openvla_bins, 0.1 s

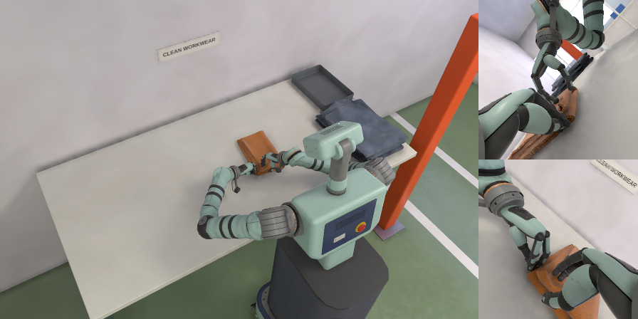R 127 38 1990, -24 64 73, -60 -69 41, 29, tips 12 19 105, 18 60 106, 3 61 105. L 71 62 2007, 43 29 85, -67 74 9, 0, tips 11 -42 103, 18 -37 104, 3 -41 106. Base. Camera 1554, 3 -66 -75

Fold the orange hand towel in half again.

129 126 126 128 128 128 106 128 127 128 128 129 128 128 128 128 128 128 128 128 128 128 0 128 128 128 128 128 128 128 128 128 128 128 128
